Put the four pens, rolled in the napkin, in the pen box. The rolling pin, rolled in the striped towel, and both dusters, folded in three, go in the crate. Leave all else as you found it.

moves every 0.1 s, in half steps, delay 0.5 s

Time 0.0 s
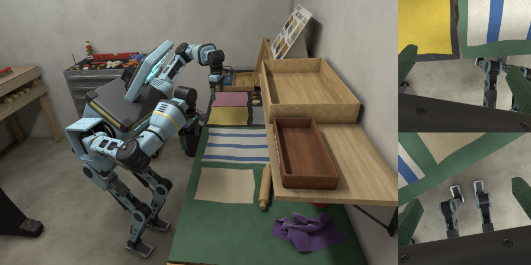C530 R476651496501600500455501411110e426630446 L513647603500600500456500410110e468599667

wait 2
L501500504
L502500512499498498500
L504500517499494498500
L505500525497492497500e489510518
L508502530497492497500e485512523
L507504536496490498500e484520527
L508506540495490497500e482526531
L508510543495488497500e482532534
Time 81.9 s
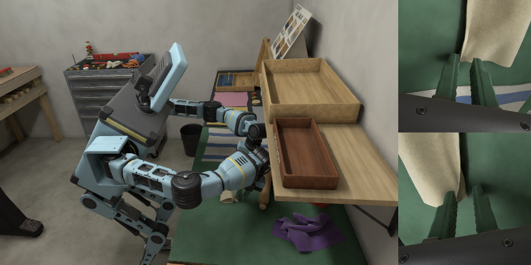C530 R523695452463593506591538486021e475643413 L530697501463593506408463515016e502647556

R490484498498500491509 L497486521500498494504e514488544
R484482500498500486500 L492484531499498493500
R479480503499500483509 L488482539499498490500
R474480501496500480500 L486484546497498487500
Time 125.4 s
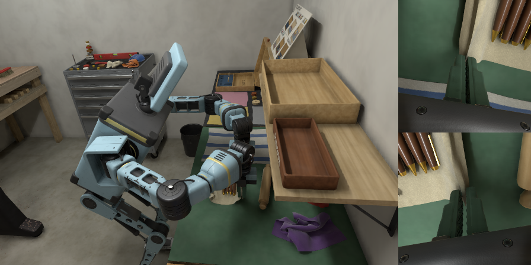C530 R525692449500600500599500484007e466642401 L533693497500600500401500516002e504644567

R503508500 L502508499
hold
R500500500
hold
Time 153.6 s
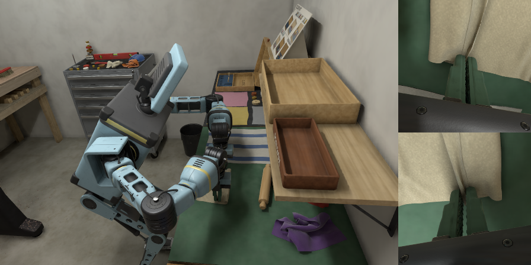C530 R500697452500600500599500484009e454643390 L508698501500600500401500516005e506648578

hold
R497500500 L497500500
R493502501 L493502501
R486504502 L488504502
R481504503 L484504503
R481504503 L480504504
R481506503 L480506504
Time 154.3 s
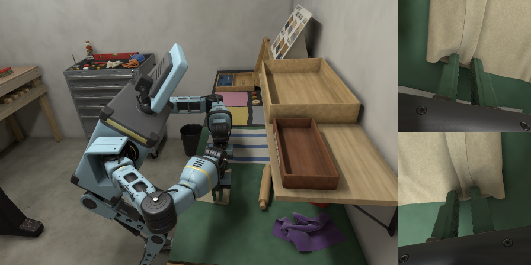C530 R500697452500600500599500484016e454643390 L508698501500600500401500516015e506648578

R481504503 L481506503
R483502501500500500503 L483502504500500500503
R484492500 L485492507
R486480496500500500504 L488480510
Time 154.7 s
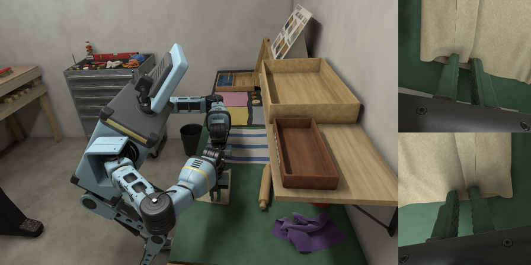C530 R497697453500600500599500484016e453644389 L505699502500600500401500516015e506649578

R487468488 L490468516
R489460483500500500506 L491460518500500500503
R490462485 L493462516
R492470488 L496470514
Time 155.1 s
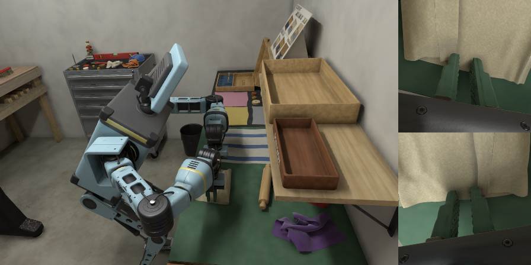C530 R493698453500600500599500484016e451644388 L501700503500600500401500516018e506649579

R496484493 L498484510
L500494503
R500500500
hold
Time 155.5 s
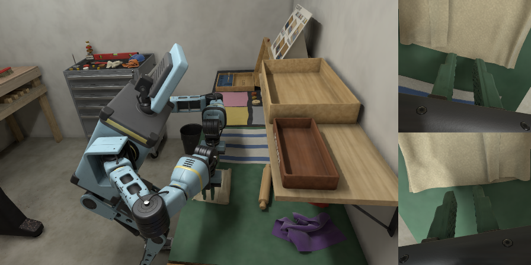C530 R490691451500600500599500484022e448641386 L499692506501600500401501516021e506645582

R497500503 L497502500
R488506513 L485506497
R475512524 L471512493e499500490
R466518531 L462518493e500502487
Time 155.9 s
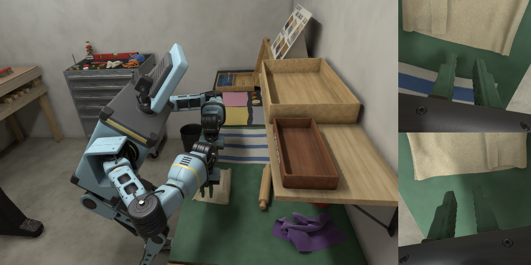C530 R489688449500600500599500484022e447640385 L499689507500600500401500516021e506644583

R463522534 L458522494
R467524529 L462526496
R471524522e507500505 L468524496
R479524513e503502503 L477524498
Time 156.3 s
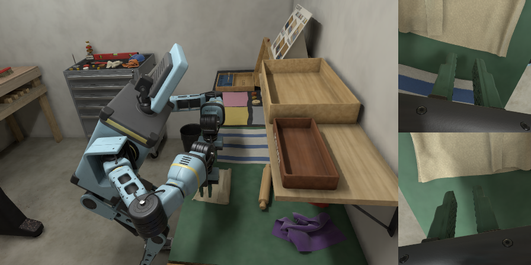C530 R487689452500600500599500484022e447641386 L496691507500600500401500516021e506645582

R487522506 L487522500
L496514501
hold
R500500500
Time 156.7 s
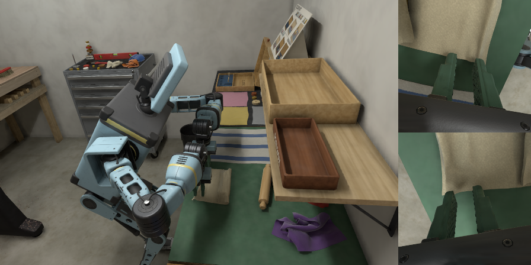C530 R480694458500600500599500484022e449642387 L488696505500600500401500516021e506647579

hold
L500500500
R502504499 L500506500
R502510499 L500510500
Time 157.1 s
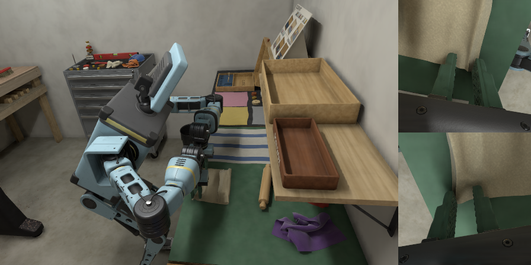C530 R478697459500600500599500484022e449643387 L486699505500600500401500516021e506648579

R500512500 L500512500
R500510500500500500496 L502510499500500500497
hold
R502502499500500500496 L503506500500500500496
R504502499 L506506500
R507502499500500500493 L507506499500498500492
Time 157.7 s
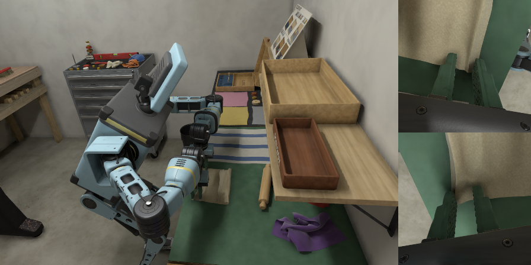C530 R478698459500600500599500484022e449644387 L486700505500600500401500516021e505649579

R509502498500500500493 L510506499500498500493
R509502498500500500495 L510506499500500500495
R507502499
R504502499 L506506500
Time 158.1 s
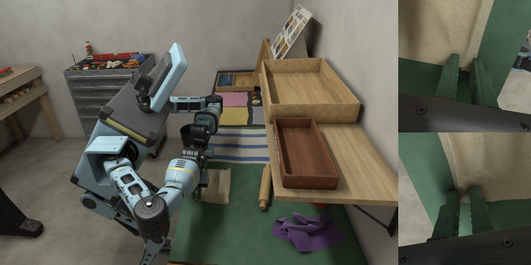C530 R478699458500600500599500484015e449644387 L486700505500600500401500516015e505650579

L503506500
hold
hold
hold
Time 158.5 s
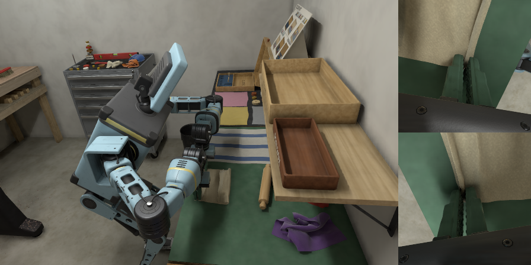C530 R480699458500600500599500484006e450644387 L488700505500600500401500516002e505650580

hold
hold
R503494497 L503498500
R505486496 L506490500
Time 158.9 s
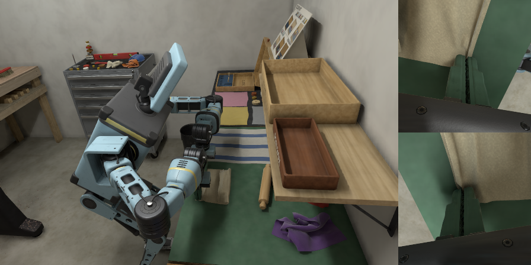C530 R480699458500600500599500484002e450644387 L488700505500600500401500516002e505650580

R507478496 L508480501
R510474497 L510474502
R513470497 L511470501
R515470495 L513470500
R515470495 L514470498
R517470496 L516468497
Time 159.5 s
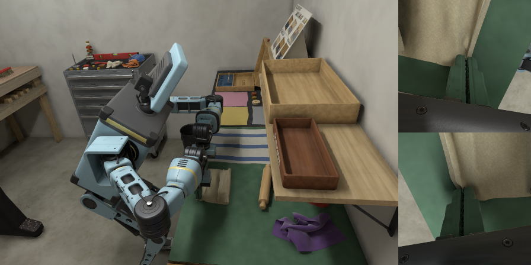C530 R481697458500600500599500484002e449643387 L489698505500600500401500516002e506649580

R520468496 L521468497
R525468495 L523468496
R525472495 L524470498
R526474494 L526474496502500499500
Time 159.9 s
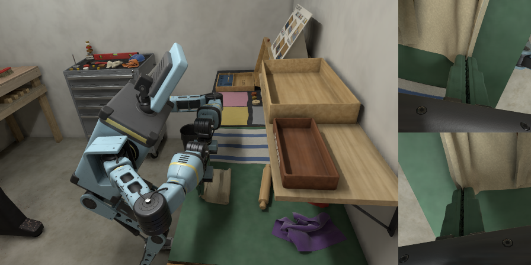C530 R484690457500600500599500485002e450641387 L491692505500600499401500516002e506645580

R527480495e508486506 L529480497
R530484492e508488506 L530484495
R532486494e511490509 L533486496e499484496
R533486493 L533486496
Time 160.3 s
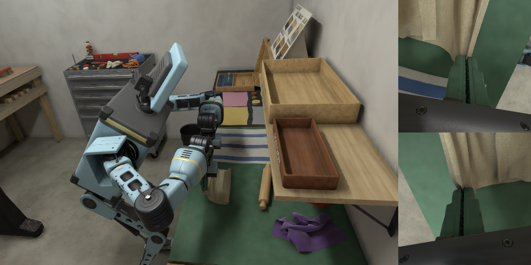C530 R489683456500600500599500484002e452638389 L496685504500600499401500516002e506642579

R533490493 L533490496
R533496493 L532496494
R532500494 L532500494
R532504494 L532504494
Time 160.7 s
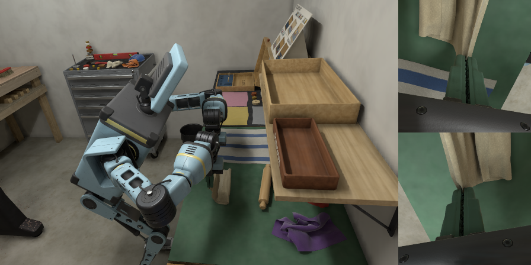C530 R495680455500600500599500484002e454636390 L503681503500600500401500516002e506639578

R529510494 L530510495
R529514494 L529514497
R527518495 L527516495
R525518495 L526516496
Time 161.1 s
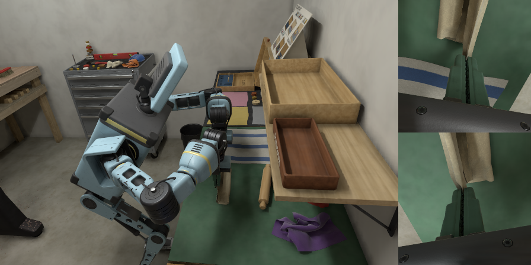C530 R502678454500600500599500485002e456635393 L509680502500600500401500516002e505638577

R523518496 L523520496
R521520497 L521522497
R520522496 L521524497
R519524494 L520524496
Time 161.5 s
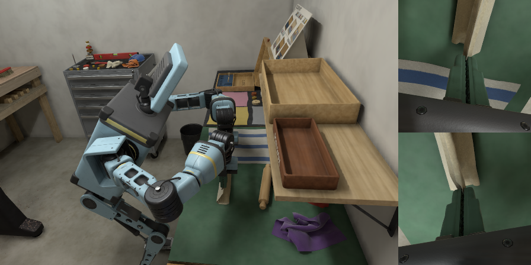C530 R508681453500600500599500485002e459637394 L516682501500600500401500516002e505639576

R515524495 L516524497
R513526497e503502503 L513524500
R512526498e503502503 L510526499
R509524498e505510503 L510526499
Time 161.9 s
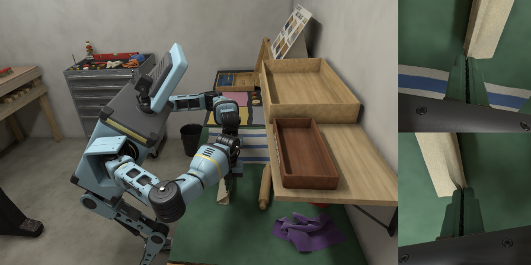C530 R513685453500600500599500485002e461639396 L520686500500600500401500516002e505642575

R506526498e504514502 L507528499e502512499
R506524498 L507524499
R504518499 L504516499500500500500
R503516500 L503516500
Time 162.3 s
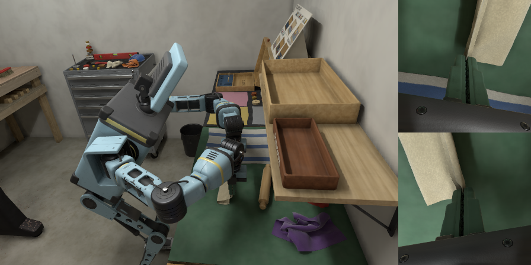C530 R516690452500600500599500484002e462640397 L523692500500600500401500516002e505644574

R503508500 L503508500
R500502500
hold
hold
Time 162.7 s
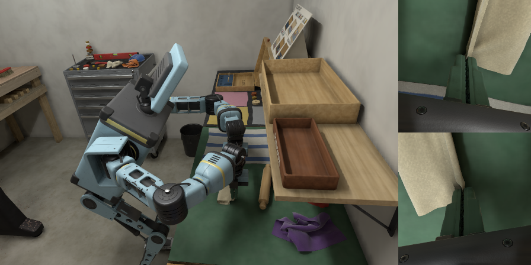C530 R517695452500600500599500485002e462643397 L525697499500600500401500516002e505646573

R502500499502500514500 L500500500502500514500
R503500497505500527500 L503500500505500527500
R504502499506500535500 L504502499506500535500
R504502499506500537500 L504502499507500536500
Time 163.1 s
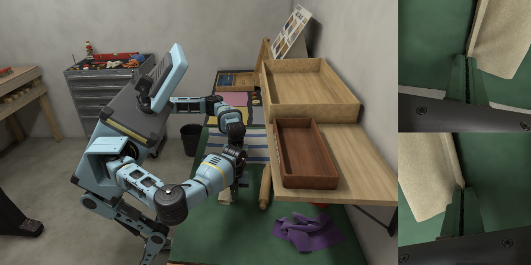C530 R517696452500600500599500484002e462643397 L525698499500600500401500516002e505647573

R503500500506500535500 L503500500509500535500
R503500500505500530500 L503500500506500529500
R502500499501500517500 L500500500503500519500
hold
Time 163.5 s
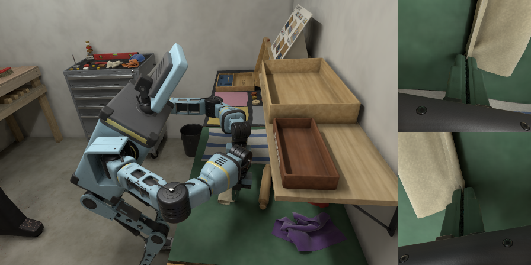C530 R518697452484599503597516485002e466644401 L525698499484599502403483516002e505648569

R499500498500500500500
hold
R500500500500500500516 L501500502502500499516
hold
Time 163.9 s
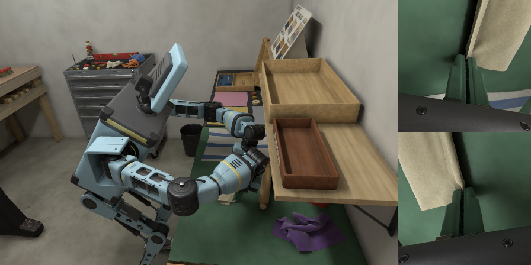C530 R518697452463593506592537486002e472646408 L526698499463593506408462515001e503650559

hold
hold
L502500499
R506500500 L506500498
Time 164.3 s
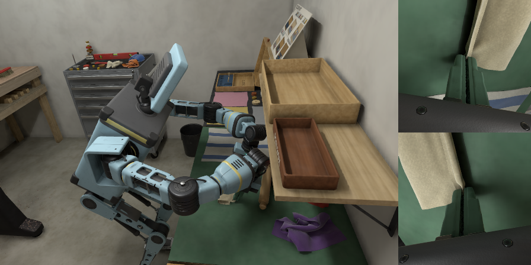C530 R518697452463593506592537486004e472646408 L526698499463593506409462515005e503650559

R512500498 L510498499
R517498496 L516496497
R520496496500500500503 L520496496500500500503
R519494494 L519494497
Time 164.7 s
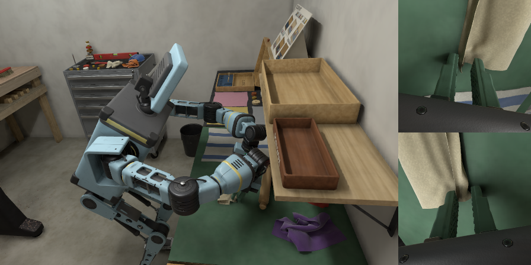C530 R518697452463593506592537486018e472646408 L526698499463593506408462514017e502650559

R515490495499500498500e505486509 L516492500499500498500
R507482496498500491500 L507482502498500491500
R499472496499500483500 L502472506497500481500
R492468491496500477500 L498468510496500477500
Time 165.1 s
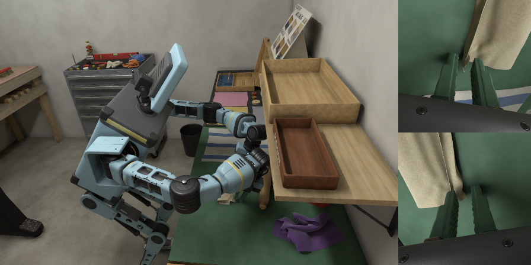C530 R521696451463593506592537486021e474646411 L529698499463593506409462515019e501649555

R491466489495500475519 L495468512495500475519e517478557
R484474490496500477500 L487476516496500477500e514478556
R471484491497500479534 L476484518496500480532
R458490491497500481500 L463490521496500483500
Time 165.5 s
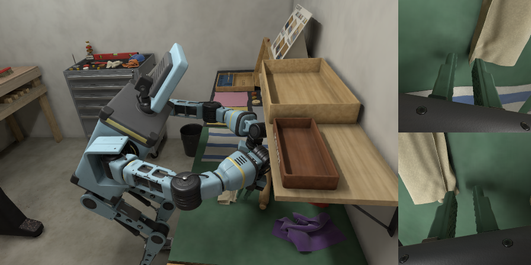C530 R523693450469595505594532485021e473643409 L531694500469595505406469515020e502646558

R453492491497500481527 L456492522496500483527
R455494494497500484500 L459494519497500481500
R462496496498500486500e465494472 L465496514498500486500
R479498500e477490483 L481498508499500493500
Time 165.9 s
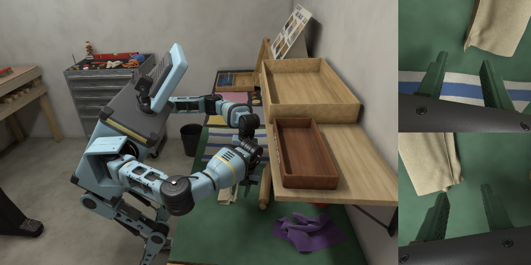C530 R519687448486599502598514485053e465640400 L528688502486599503402486516053e505642571

Re493496495 L494500502
R500500500500500500500
hold
hold
